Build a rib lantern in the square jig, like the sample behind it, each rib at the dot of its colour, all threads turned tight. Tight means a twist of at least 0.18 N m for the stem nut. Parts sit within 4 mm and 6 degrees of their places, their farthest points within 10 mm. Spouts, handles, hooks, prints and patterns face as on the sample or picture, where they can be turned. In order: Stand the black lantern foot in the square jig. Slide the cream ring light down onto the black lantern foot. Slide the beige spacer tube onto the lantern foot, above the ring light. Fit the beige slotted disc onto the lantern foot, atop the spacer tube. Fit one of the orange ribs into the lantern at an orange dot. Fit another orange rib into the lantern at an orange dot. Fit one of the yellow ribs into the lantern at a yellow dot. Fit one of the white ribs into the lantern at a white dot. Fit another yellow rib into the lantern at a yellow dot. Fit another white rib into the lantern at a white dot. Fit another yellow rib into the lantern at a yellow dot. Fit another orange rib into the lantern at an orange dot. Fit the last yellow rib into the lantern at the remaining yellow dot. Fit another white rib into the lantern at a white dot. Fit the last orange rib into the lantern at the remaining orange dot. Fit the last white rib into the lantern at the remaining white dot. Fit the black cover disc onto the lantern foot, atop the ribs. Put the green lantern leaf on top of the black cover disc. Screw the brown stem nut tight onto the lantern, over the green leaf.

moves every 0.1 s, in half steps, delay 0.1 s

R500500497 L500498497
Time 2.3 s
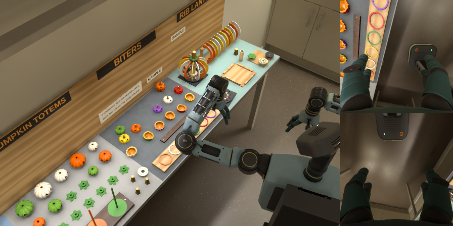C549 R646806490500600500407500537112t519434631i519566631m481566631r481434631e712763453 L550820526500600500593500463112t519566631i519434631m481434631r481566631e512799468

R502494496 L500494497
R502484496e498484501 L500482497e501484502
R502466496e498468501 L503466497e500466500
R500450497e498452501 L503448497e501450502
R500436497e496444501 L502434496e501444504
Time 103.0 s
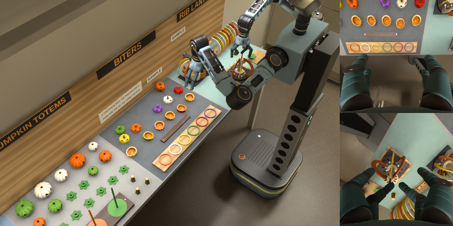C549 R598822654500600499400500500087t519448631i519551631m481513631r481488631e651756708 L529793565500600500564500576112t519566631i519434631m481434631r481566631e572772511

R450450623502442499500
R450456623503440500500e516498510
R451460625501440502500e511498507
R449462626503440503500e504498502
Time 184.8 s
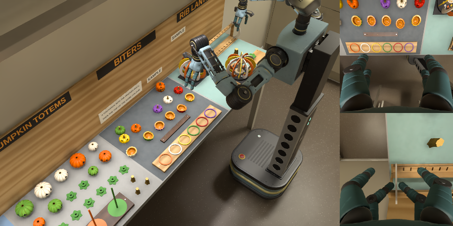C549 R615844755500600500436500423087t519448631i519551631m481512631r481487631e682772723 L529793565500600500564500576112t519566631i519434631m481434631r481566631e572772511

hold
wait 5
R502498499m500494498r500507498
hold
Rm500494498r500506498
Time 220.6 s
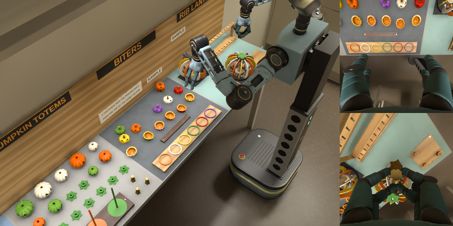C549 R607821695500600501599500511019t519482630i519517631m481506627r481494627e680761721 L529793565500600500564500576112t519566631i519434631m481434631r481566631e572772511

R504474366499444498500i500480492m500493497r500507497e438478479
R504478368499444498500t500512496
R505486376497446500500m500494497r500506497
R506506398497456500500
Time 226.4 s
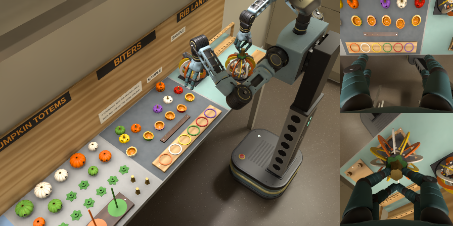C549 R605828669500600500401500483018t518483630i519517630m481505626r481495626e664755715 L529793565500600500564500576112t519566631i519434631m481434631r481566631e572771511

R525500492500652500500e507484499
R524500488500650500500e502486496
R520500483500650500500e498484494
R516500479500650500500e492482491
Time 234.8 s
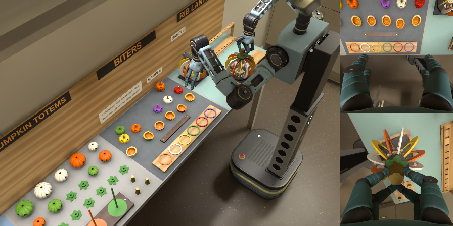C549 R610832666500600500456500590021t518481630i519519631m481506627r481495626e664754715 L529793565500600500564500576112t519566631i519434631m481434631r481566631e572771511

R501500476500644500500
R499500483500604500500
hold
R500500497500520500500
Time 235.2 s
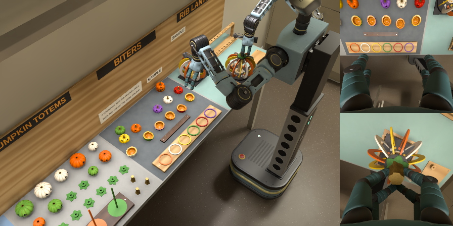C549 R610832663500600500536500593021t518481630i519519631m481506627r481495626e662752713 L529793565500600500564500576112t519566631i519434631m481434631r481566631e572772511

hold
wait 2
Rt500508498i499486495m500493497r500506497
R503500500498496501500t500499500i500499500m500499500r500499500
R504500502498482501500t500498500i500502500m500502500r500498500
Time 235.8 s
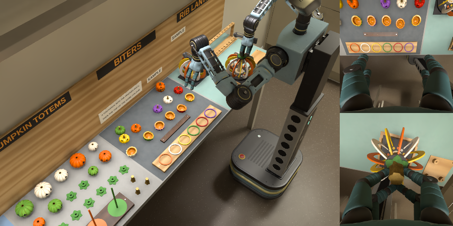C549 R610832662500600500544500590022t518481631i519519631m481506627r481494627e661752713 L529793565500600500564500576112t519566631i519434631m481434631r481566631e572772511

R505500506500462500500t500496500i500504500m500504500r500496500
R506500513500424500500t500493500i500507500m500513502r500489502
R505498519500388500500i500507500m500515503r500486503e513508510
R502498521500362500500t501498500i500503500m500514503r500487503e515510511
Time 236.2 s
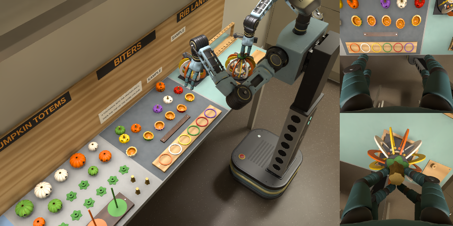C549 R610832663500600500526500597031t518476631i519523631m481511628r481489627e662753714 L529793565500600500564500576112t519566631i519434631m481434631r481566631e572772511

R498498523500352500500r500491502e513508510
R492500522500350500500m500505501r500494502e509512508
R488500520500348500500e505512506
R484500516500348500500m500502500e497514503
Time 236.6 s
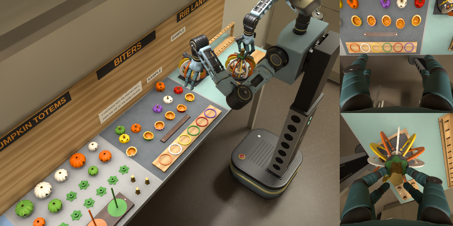C549 R609831667500600500448500585037t519474631i519527631m481524631r481476631e664755715 L529793565500600500564500576112t519566631i519434631m481434631r481566631e572772511

R481498511500348500500r500499500e493512501
R478498505500348500500e487512498
R477498501500348500500e483512496
R479500497500348500500e482510494
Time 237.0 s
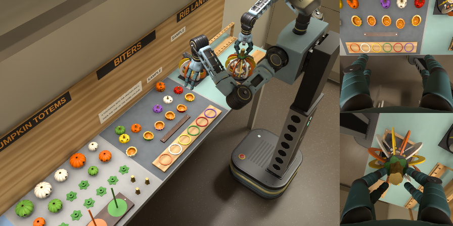C549 R606831669500600500401500514037t519474631i519527631m481526631r481475631e664757715 L529793565500600500564500576112t519566631i519434631m481434631r481566631e572772511

R482500491500350500500e482510494
R483498486500350503500e479510491
R487498482498348501500e479510491
R490498479500348500500e479510491
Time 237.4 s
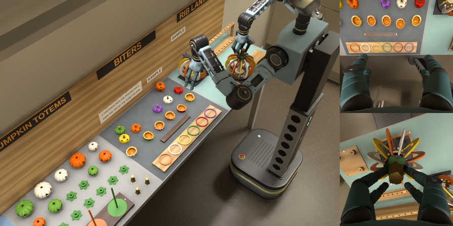C549 R602831668500600500426500433036t519474631i519527631m481526631r481474631e660759714 L529793565500600500564500576112t519566631i519434631m481434631r481566631e572772511

R496498477500348500500e482506491
R501498476501348502500
R506500476500348500500
R512500477500348500500e493508498
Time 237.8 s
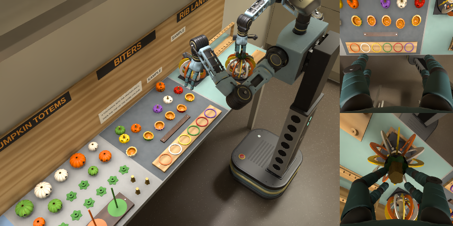C549 R601831664500600500504500400036t519474631i519527631m481526631r481474631e657760713 L529793565500600500564500576112t519566631i519434631m481434631r481566631e572772511

R517498480500350500500e496506498
R520498483498350501500e500502500
R524498488498350501500e505504503
R526498494500348500500e507506505
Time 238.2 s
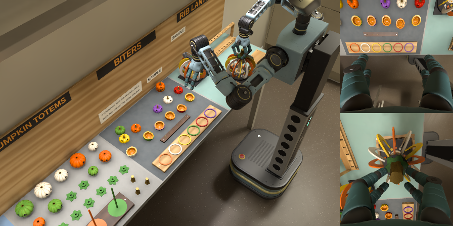C549 R602831660500600500579500439036t519474631i519527631m481526631r481474631e657761713 L529793565500600500564500576112t519566631i519434631m481434631r481566631e572772511

R527498498500348500500e512506508
R528498502500348500500e516504510
R525500505500356500500e516504510
R518500506500398500500
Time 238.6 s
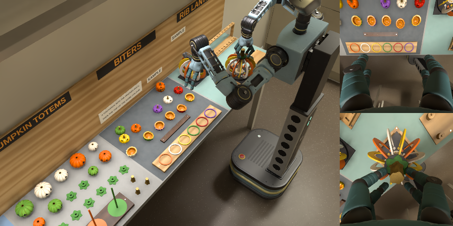C549 R606831660500600500598500522036t519474631i519527631m481526631r481474631e659762714 L529793565500600500564500576112t519566631i519434631m481434631r481566631e572771511

R509500505500444500500
hold
hold
R503498500
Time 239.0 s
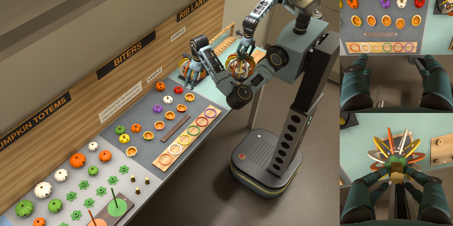C549 R608831660500600500578500563036t519474631i519527631m481526631r481474631e660762715 L529793565500600500564500576112t519566631i519434631m481434631r481566631e572771511

hold
hold
R503500500t500505500i500493500m500495500r500505500
R503502500t500510500i500489500m500490500
R504502499498502501500t500507500i500494500r500505500
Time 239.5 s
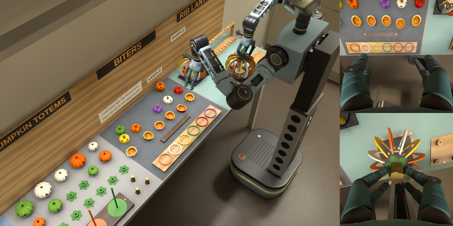C549 R608831661500600500578500563031t519477631i519524631m481524631r481476631e660762715 L529793565500600500564500576112t519566631i519434631m481434631r481566631e572771511

R504502499498504501500t500504500i500494500m500496500r500505500
R502502499500510500500t500499500i500499499m500497500r500505500
R500502497500524500500t500505498i500491497m500494498r500507498
R493500495500562500500t500516493i500475489m500478490r500521490
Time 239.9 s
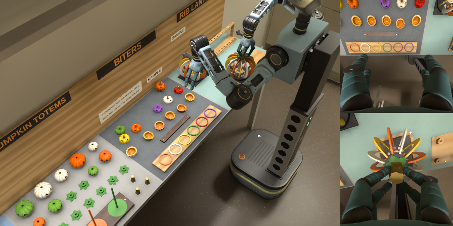C549 R608831660500600500580500560025t519480631i519521632m481516631r481482631e661762715 L529793565500600500564500576112t519566631i519434631m481434631r481566631e572771511

R486500493500604500500t500525488i500463479m500467480r500532481e485498492
R481498495500636500500t500525488i500462478m500472482r500528483e484492490
R479498500500650500500t500524489i500464480m500480487r500520488e481492487
R478498505500654500500t500523490i500465481m500481489r500519489e488494492
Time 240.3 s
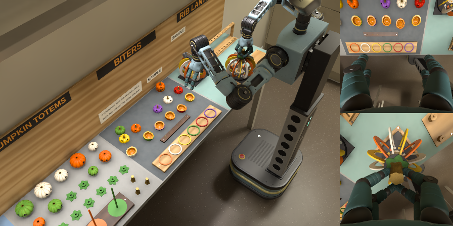C549 R606832659500600500600500506021t519482630i519519631m481504626r481494626e658762714 L529793565500600500564500576112t519566631i519434631m481434631r481566631e572771511

R481498508500654500500t500522491i500466482m500482489r500518490e489498493
R483498514501652502500t500521491i500467483m500483490r500517490e493496495
R487498519501652502500e499494498
R491498521501654502500t500520492i500468484m500484491r500516491e504494502
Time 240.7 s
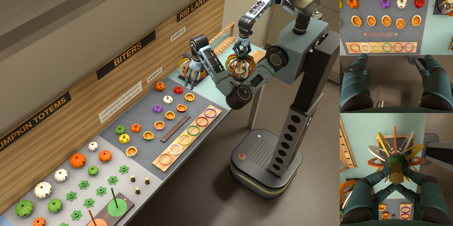C549 R602832661500600500568500427021t519482630i519519631m481504626r481494626e657761713 L529793565500600500564500576112t519566631i519434631m481434631r481566631e572771511

R497498524500654500500i500469484m500485491e508494504
R502498524500654500500i500469485r500515492e514492507
R507500523500654500500e514492507
R512498521500654500500e518490509
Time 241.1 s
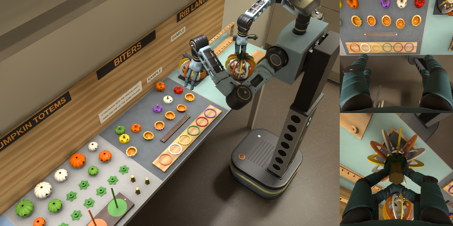C549 R601832665500600500486500401021t519482630i519519631m481504626r481493627e658760713 L529793565500600500564500576112t519566631i519434631m481434631r481566631e572772511

R517500520500654500500t500519492i500470486m500486492r500514492e516492507
R521500516500652500500i500471486e521492509
R523500512500652500500e521490509
R526498507500654500500
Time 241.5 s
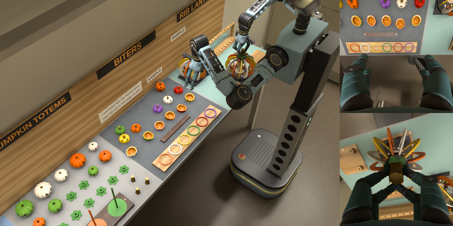C549 R603832668500600500414500448021t518482630i519519631m481504626r481493627e661759715 L529793565500600500564500576112t519566631i519434631m481434631r481566631e572772511

R527498501500654500500
R527500495500654500500e515490506
R526500491500654500500e510490502
R522500486500654500500e506486500
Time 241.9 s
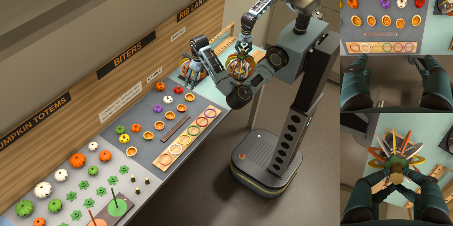C549 R607832669500600500406500534021t518482630i519519631m481504626r481493627e664758716 L529793565500600500564500576112t519566631i519434631m481434631r481566631e572772511

R520500483500654500500e502486499
R516500479498654501500e495486494
R509500477498654501500
R505500475500654500500
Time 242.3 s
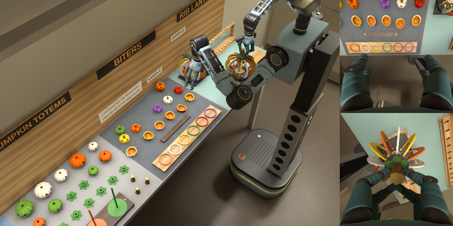C549 R610832666499600500467500594021t518482630i519519631m481504626r481493627e664755715 L529793565500600500564500576112t519566631i519434631m481434631r481566631e572772511

R499498477499644498500
R499498483499604498500
R499498490498556501500
hold
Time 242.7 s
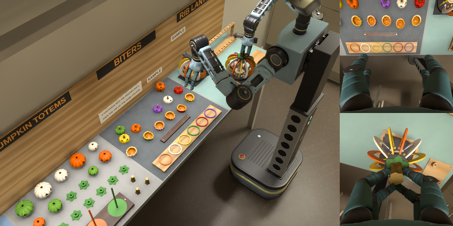C549 R610832662500600500540500592021t518482630i519519631m481504626r481493627e662754714 L529793565500600500564500576112t519566631i519434631m481434631r481566631e572772511

R503500500
hold
R503498500500500500500
hold
Rt500510497i500484495m500493497r500507497
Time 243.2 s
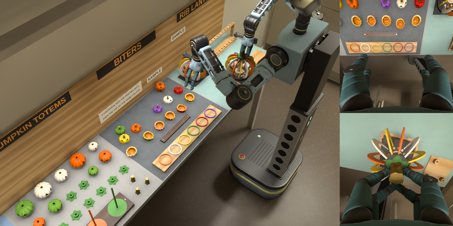C549 R610832662500600500544500590021t518482630i519519631m481504626r481493627e662754714 L529793565500600500564500576112t519566631i519434631m481434631r481566631e572772511

R503498500500498500500t500499500i500499500m500501500r500501500
R504500502500490500500t500498500i500502500m500502500r500498500e497496497
R504500505500476500500t500496500i500504500m500504500r500496500e503496500
R505500509500444500500t500493500i500506499m500512501r500489501
R506500516500406500500t500493500i500506499m500515503r500487503
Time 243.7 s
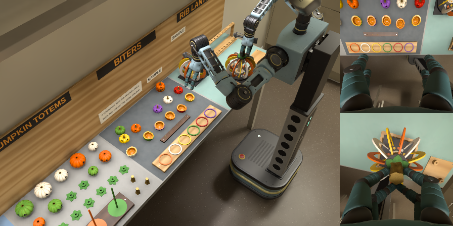C549 R610832662500600500539500592027t518479630i519522632m481507627r481491627e662754714 L529793565500600500564500576112t519566631i519434631m481434631r481566631e572772511

R504498520500372500500t500497500i500503499m500514503r500488503e515510511
R501500523500356500500i500501500m500510502r500491502e513510510
R495498522500350500500m500506502e508508506
R491500521500348500500m500504501r500496501e504512505
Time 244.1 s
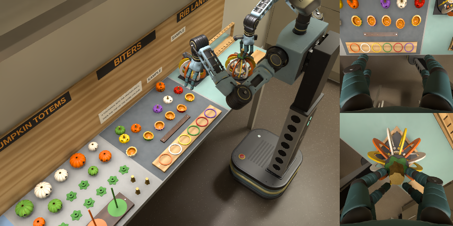C549 R610832665500600500478500597037t518473631i519527631m481522630r481478630e664755715 L529793565500600500564500576112t519566631i519434631m481434631r481566631e572771511

R486498517500348500500e500512503
R482500515500348500500e496512501
R479498510500348500500e492510499
R480500504500348500500e486510496
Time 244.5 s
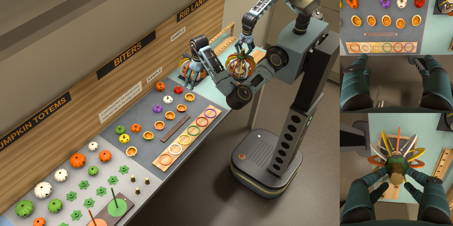C549 R608832668500600500411500545037t518474631i519527631m481525631r481474631e664757716 L529793565500600500564500576112t519566631i519434631m481434631r481566631e572772511

R479500497500348500500e482510494
R479498494500348503500e479510491
R480498488500348503500e481510493
R484498484500348500500e481508493
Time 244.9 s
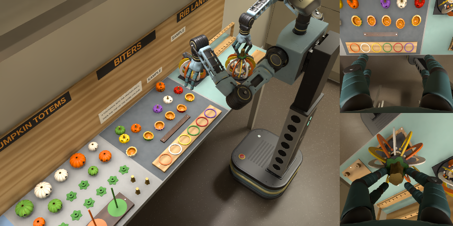C549 R604832668500600500408500460037t518474631i519527631m481526631r481474631e662759715 L529793565500600500564500576112t519566631i519434631m481434631r481566631e572772511

R490500479500348500500e479510491
R493498477500348500500e478510490
R498500476500348500500e484508493
R503500476501350502500e486506493
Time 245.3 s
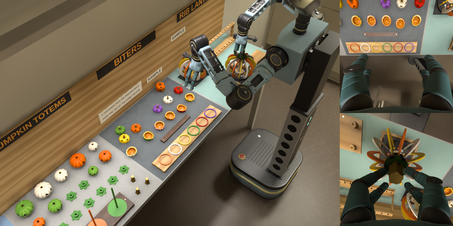C549 R601832665500600500472500404037t518474631i519527631m481526631r481474631e658760714 L529793565500600500564500576112t519566631i519434631m481434631r481566631e572772511

R509500477501350502500e492506496
R516498479500348500500e497504500
R519498482500348500500e497506500
R522498486500348500500e501506502
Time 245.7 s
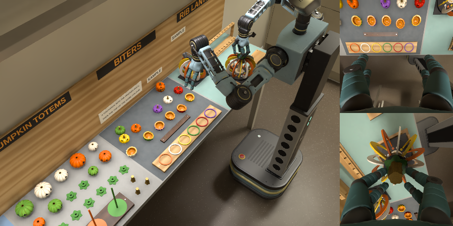C549 R602832661500600500556500417037t518474631i519527631m481526631r481474631e657761713 L529793565500600500564500576112t519566631i519434631m481434631r481566631e572772511

R525500489500348500500e507504505
R527500495500348500500e511506507
R527498501500348500500e515502508
R526498507500350500500e520502512
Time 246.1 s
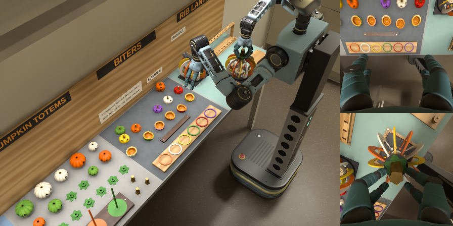C549 R605832659500600500600500490037t518474631i519527631m481526631r481474631e658762713 L529793565500600500564500576112t519566631i519434631m481434631r481566631e572772511

R522498508500376500500
R515500506500422500500
hold
R503500500500490500500
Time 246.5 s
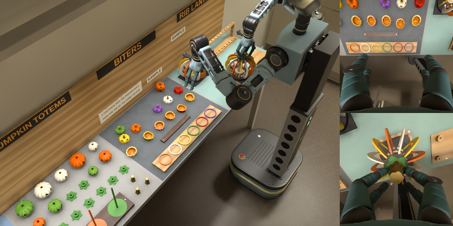C549 R608831660500600500580500560037t518474631i519527631m481526631r481474631e660762715 L529793565500600500564500576112t519566631i519434631m481434631r481566631e572772511

hold
hold
R501500502t500505500i500494500m500495500r500506500
Rt500503500i500496499m500496499r500504499
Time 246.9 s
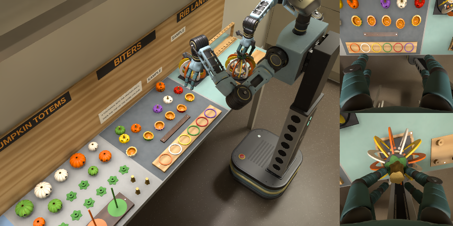C549 R608831660500600500577500563037t518474631i519527631m481526631r481474631e660762715 L529793565500600500564500576112t519566631i519434631m481434631r481566631e572772511

Rt500511497i500482494m500482494r500519494
R503500500500504500500t500504500i500496500m500496500r500504500
R503500500500510500500t500502501i500503501m500499501r500502501
R499500498500524500500t500497502m500501503r500498503
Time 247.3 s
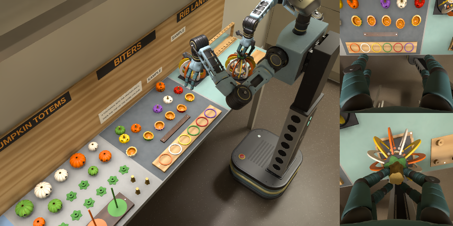C549 R608832661500600500578500563024t518480630i519520630m481515628r481486628e660762715 L529793565500600500564500576112t519566631i519434631m481434631r481566631e572772511

R493500495500562500500t500508497i500485495m500488496r500512496
R486500493500604500500t500521491i500467485m500471485r500529485
R482500494498636501500t500529485i500458474m500462474r500538473e485496492
R479500497500650500500t500527486i500460476m500473481r500527480e485490492
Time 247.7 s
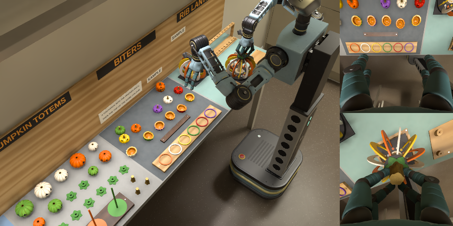C549 R607832660500600500593500537022t518481630i519519630m481506627r481494627e659763714 L529793565500600500564500576112t519566631i519434631m481434631r481566631e572772511

R479498502501654502500t500526487i500462477m500475483r500525482
R481498508500654500500t500524489i500463479m500476485r500524484
R482498513501652502500i500464479m500477485
R486500517500652500500t500523489i500464480m500478485r500523485e500496500
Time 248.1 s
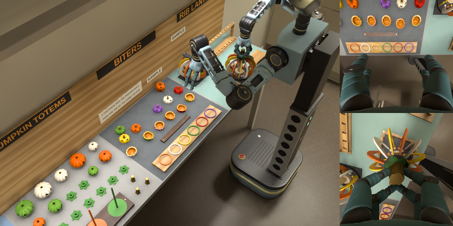C549 R603832660500600500588500453020t518482630i519519630m481505626r481495626e657762713 L529793565500600500564500576112t519566631i519434631m481434631r481566631e572772511

R490500522500654500500t500522490i500465481m500479486r500522486e504490502
R495500525500654500500i500466482m500479487
R499498524501654502500t501522491m500480487r500521487
R505498525501652502500e512494505
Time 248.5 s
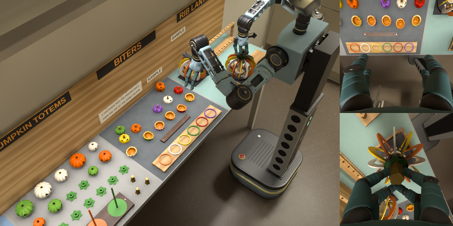C549 R601832663500600499520499402021t518482630i519519630m481505626r481495627e657761713 L529793565500600500564500576112t519566631i519434631m481434631r481566631e572772511

R511498522501654502500t500521491i500467482e516492507
R515500521500654500500e521488509
R520500517500654500500t500521491i500468484m500481489r500520488e522490510
R522500513500654500500e516492507
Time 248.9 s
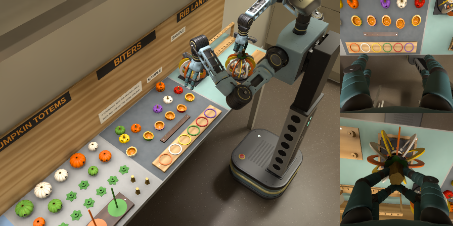C549 R602832667500600500436500423021t518482630i519518630m481505626r481495627e660760714 L529793565500600500564500576112t519566631i519434631m481434631r481566631e572772511

R525500508500654500500i500469484m500482489r500519488e516492507
R527500504500654500500t500520492e515492506
R527500498500654500500m500482489r500518489e515490506
R525500492500654500500i500470485e510490502
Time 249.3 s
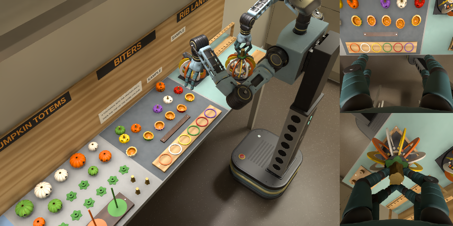C549 R605832669500600500400500501021t519482630i519518630m481505627r481495627e663758716 L529793565500600500564500576112t519566631i519434631m481434631r481566631e572771511

R524500488500654500500e506490500
R520500483498654501500e500490497
R516500479498654501500t500519492m500483490e497488497
R510500478498652501500e491486492
